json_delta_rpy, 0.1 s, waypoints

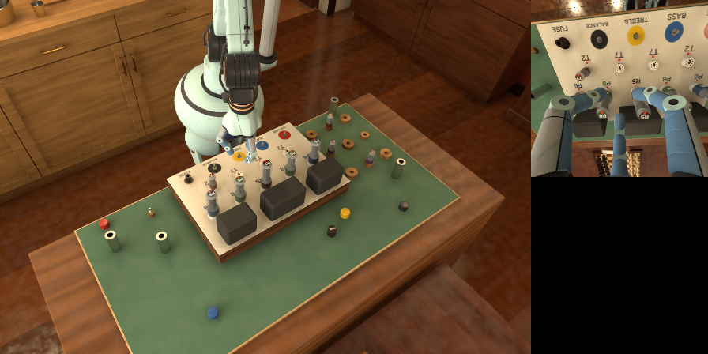R 368 -189 202, 0 -1 -100, 57 82 -1, 43, tips 0 -30 147, 26 15 146, -25 15 147. Base. Camera 1014 -583 999, -52 38 -77, 57 82 3

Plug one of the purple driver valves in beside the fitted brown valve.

{"arm": {"position": {"x": 8.0, "y": 28.1, "z": 3.7}, "rotation": {"roll": 0.8, "pitch": 0.2, "yaw": 3.6}, "grip": 0.30, "thumb": {"thumb_x": 0.0, "thumb_y": -0.2, "thumb_z": -0.1}, "index": {"index_x": 0.2, "index_y": 0.0, "index_z": -0.1}, "middle": {"middle_x": -0.3, "middle_y": 0.1, "middle_z": 0.1}}, "base": {"forward": -0.4, "left": 0.0, "turn_left": 0.0}}
